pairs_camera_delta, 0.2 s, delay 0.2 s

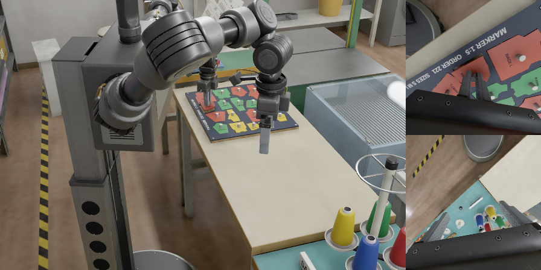R 154 0 1114, 1 84 54, 23 -53 82, 110. L 22 -147 2073, 2 84 54, 46 -49 75, 11. Base. Camera 1033, -1 -84 -54

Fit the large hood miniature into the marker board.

R: position x=+0 y=+0 z=+0 | L: position x=+0 y=+4 z=+2 rotation rx=+0.0 ry=-0.1 rz=+0.0 grip=-11 | base forward=+0 left=+0 turn_left=+0.0
